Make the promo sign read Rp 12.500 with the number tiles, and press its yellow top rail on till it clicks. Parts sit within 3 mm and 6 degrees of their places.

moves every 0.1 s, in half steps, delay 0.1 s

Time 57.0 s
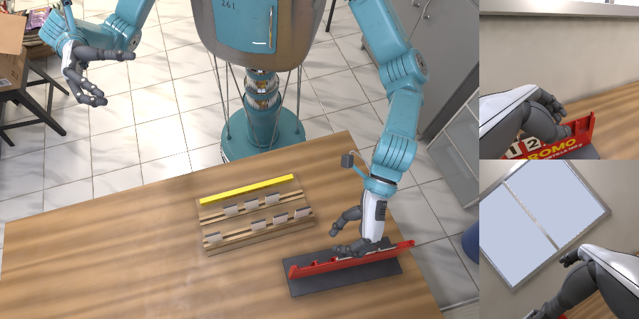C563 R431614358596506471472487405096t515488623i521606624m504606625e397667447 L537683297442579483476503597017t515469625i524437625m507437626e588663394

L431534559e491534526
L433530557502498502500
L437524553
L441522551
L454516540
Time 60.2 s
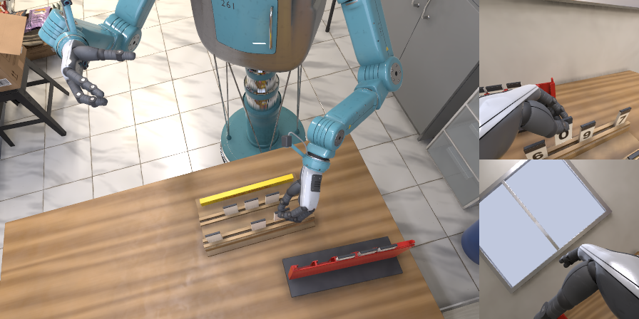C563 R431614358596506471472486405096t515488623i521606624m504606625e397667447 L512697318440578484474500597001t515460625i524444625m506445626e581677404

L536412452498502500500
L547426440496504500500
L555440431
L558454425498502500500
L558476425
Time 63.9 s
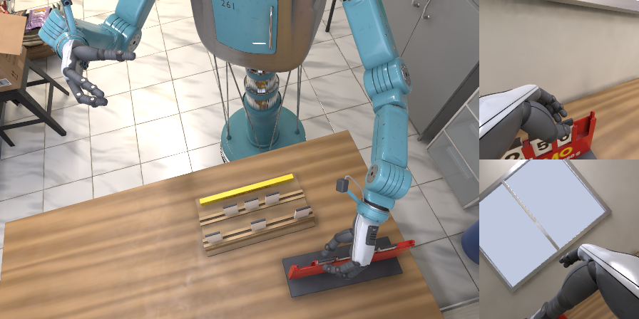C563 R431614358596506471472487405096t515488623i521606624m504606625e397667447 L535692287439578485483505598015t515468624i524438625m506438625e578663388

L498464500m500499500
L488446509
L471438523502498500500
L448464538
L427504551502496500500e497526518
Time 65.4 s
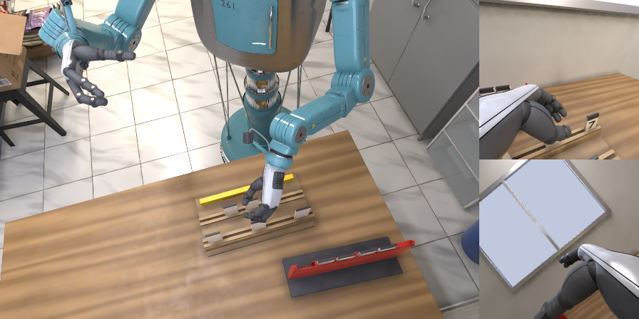C563 R431614358596506471472487405096t515488623i521606624m504606625e397667447 L487696321439578484474500597017t515469624i524437625m506437625e563681401

L448522540
L462516530
L479510515
L492504506
hold
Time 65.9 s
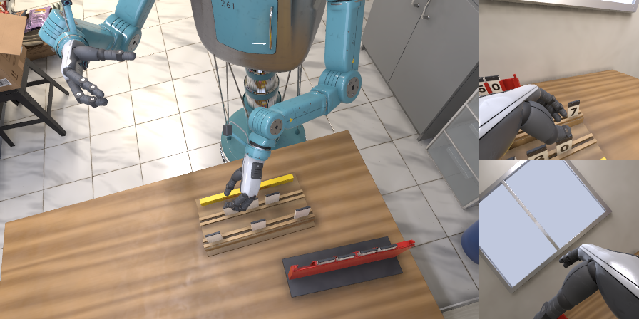C563 R431614358596506471472487405096t515488623i521606624m504606625e397667447 L477701328439578484474500597017t515469624i524437625m506437625e555684405

hold
hold
L500514498
L500530498
L498544500
L498548500
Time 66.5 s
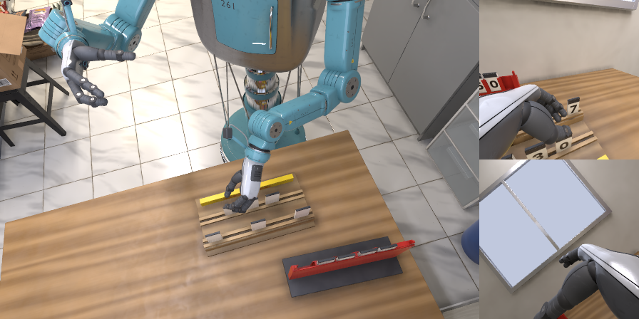C563 R431614358596506471472487405096t515488623i521606624m504606625e397667447 L477705328439578484474500597017t515469624i524437625m506437625e555685406

L500546500500498500500
L500538500t500497500i500503500m500502500
L500530500t500495500i500505500m500505500
L500520500t500495500
L500512500t500495500i500505500m500505500
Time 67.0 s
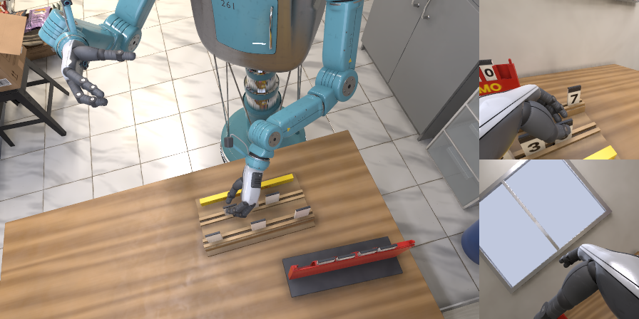C563 R431614358596506471472487405096t515488623i521606624m504606625e397667447 L476715328439578483473500596011t515466624i524440625m506440625e554687409

L502506500t500495500i500505500m500505500
Lt500495500i500505500m500505500
Lt500500499i500506500m500502500
Lt500496498i499502499m500501499
Lt501491497i499503498m500503498
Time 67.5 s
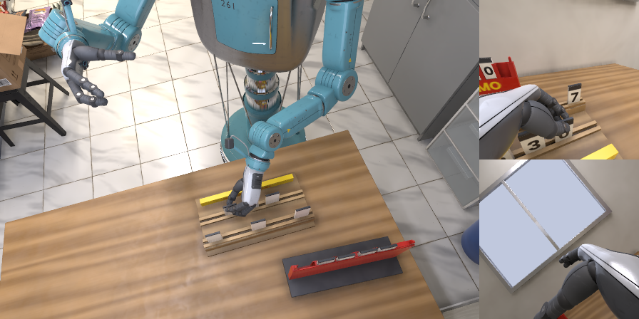C563 R431614358596506471472487405096t515488623i521606624m504606625e397667447 L477716328439578483473500596004t515464625i524446626m507445626e554687409

L500498500t501485495i498503497m499504497
L500480500t501487496i499504498e506494490
L500458500i499506498m499505498
L498432500
L500412500
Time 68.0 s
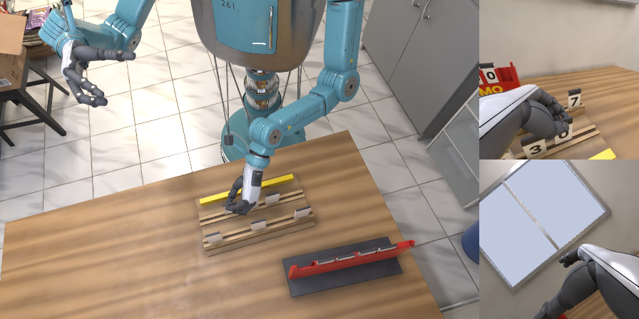C563 R431614358596506471472487405096t515488623i521606624m504606625e397667447 L477711328439578483473500596002t515461624i524445625m506444625e555686408

L510398490
L523398479e510470456
L542412462500502500500
L559430445498502500500
L571448433498502500500
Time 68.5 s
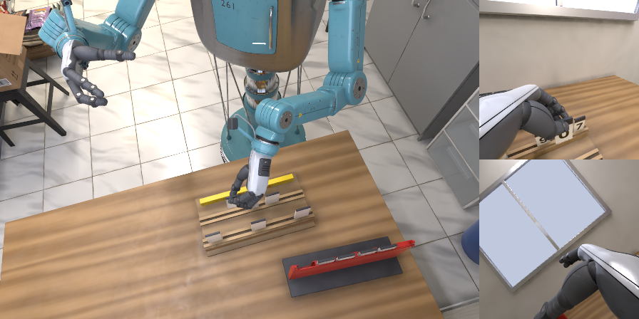C563 R431614358596506471472487405096t515488623i521606624m504606625e397667447 L483686322439578483474500597001t515461624i524445625m506444625e557680399

L577458430498502500500
L580462428498502500500
L580464428498502500500
L582468426498502500500
L582474426
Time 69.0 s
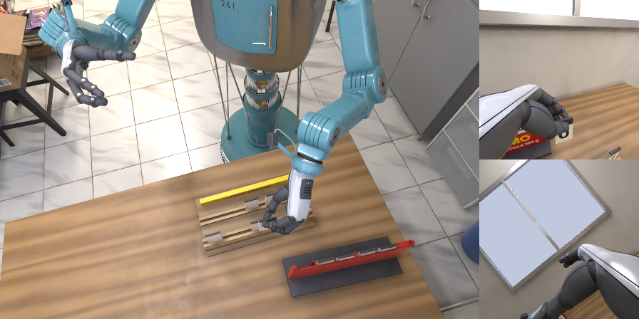C563 R431614358596506471472487405096t515488623i521606624m504606625e397667447 L504675304439577483476502597001t515461624i524445625m506444625e566670390

L577488430e525460477
L569502437
L554510453
L536514468
L517510485
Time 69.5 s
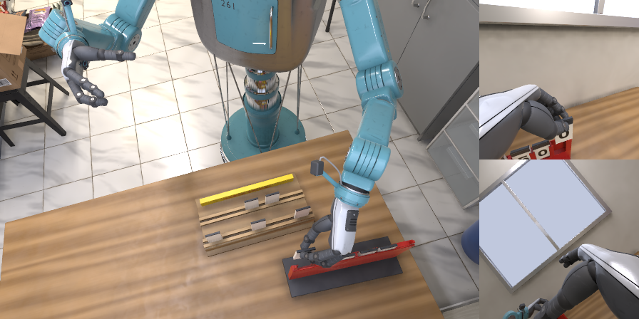C563 R431614358596506471472487405096t515488623i521606624m504606625e397667447 L522674288439577484476502597001t515461624i524445625m506444625e572661384

L504502496498500500500
L500500500
hold
hold
hold
L500514494500498498500
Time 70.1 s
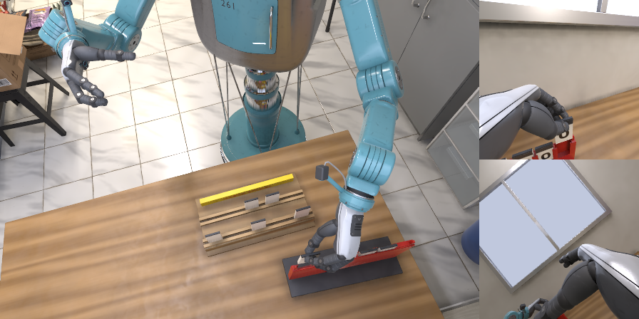C563 R431614358596506471472487405096t515488623i521606624m504606625e397667447 L523675286439577483476503597001t515461624i524445625m506444625e572660384

L500526490502496496500
L498528492500498496500
L498524496
L500524500t502490497m500506497
L500522500
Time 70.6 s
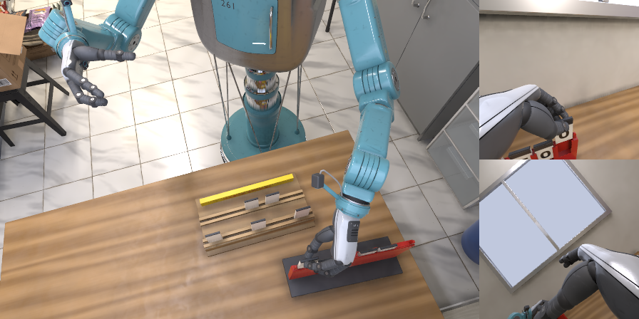C563 R431614358596506471472487405096t515488623i521606624m504606625e397667447 L523681285441579482475503597001t515461624i524445625m506444625e570661384

L500514500
hold
hold
L500516500
L500534500
